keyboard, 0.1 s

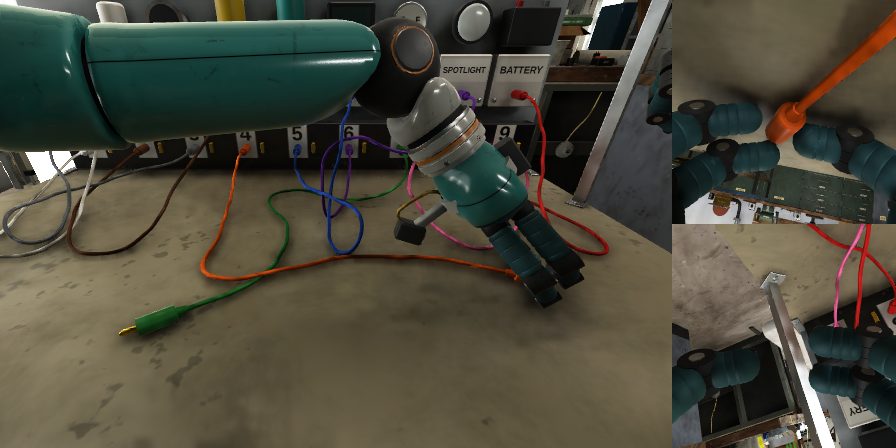R 345 61 310, 0 74 68, -93 -25 27, 25, tips 0 -21 129, 12 21 131, -12 21 131. L 197 184 233, 64 74 -19, 11 16 98, 11, tips 0 13 129, 12 -19 130, -12 -9 130. Base. Head 0 29. Camera 191, 0 48 88, 100 0 0

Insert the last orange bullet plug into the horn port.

R> x1 L> x4 thumb 0 -1 0 middle 0 1 0
